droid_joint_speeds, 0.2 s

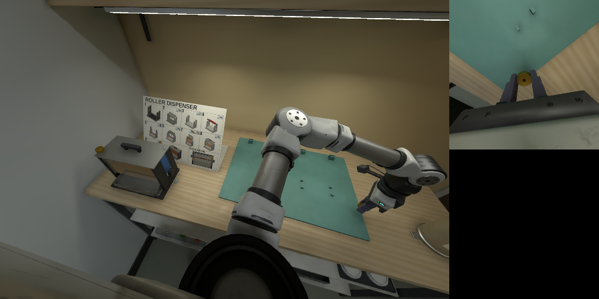R joints 5 102 103 92 78 77 -151, 596 -419 62, 0 0 -100, 83 -55 -1, 27. Torso joints 672. Base. Head 14 46. Camera 248 19 604, 67 17 -72, 24 -97 0

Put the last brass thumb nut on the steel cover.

[-0.37, 0.11, -0.05, 0.40, -0.02, -0.03, -0.06, 1.00, 0.000, 0.000, 0.000, 0.00, 0.00, 0.00]
